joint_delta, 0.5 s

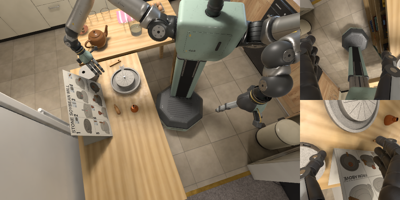R joints 20 126 -85 95 -15 57 40, 172 -646 161, 21 44 -87, 62 63 46, 99, tips 0 -59 145, 23 57 147, 0 57 147, -23 57 146. L joints 150 24 -124 107 -71 50 -106, 465 137 420, 0 0 -100, 0 -100 0, 126, tips 0 76 145, 23 -74 147, 0 -74 147, -23 -74 147. Torso joints 808. Base. Camera 741 -165 1065, -40 -9 -91, -15 99 -4

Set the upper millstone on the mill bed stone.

R414517522524538406331501t500500500i500500500m500500500r500500500 B500500500
